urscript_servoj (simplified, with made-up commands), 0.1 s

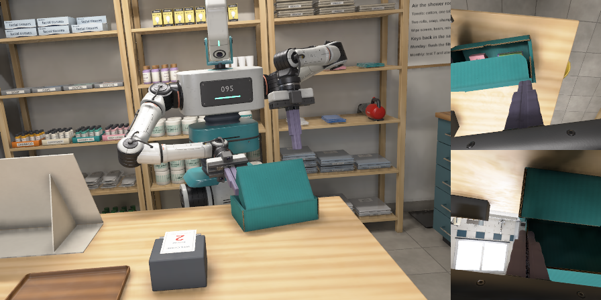R joints 57 31 -92 119 -18 -92 94, 548 -96 98, 96 -5 -28, 5 100 2, 2. L joints 113 23 -102 85 99 -82 59, 551 94 208, 24 -1 -97, 2 100 -1, 0. Torso joints 400. Base. Camera 1659 -410 497, -94 24 -23, 26 96 -7
right: servoj([0.9984, 0.5403, -1.6077, 2.0816, -0.3079, -1.5983, 1.6447])
right: rq_move(251)
left: servoj([1.9767, 0.4087, -1.7864, 1.4917, 1.7350, -1.4230, 1.0338])
left: rq_move(255)
set_torso([0.400])
set_base([0.000, 0.000, 0.0000])

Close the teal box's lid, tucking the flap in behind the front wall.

right: servoj([0.9971, 0.5413, -1.6089, 2.0811, -0.3128, -1.5966, 1.6491])
right: rq_move(254)
left: servoj([1.9327, 0.2565, -1.7550, 1.2335, 1.8484, -1.5467, 0.9263])
left: rq_move(247)
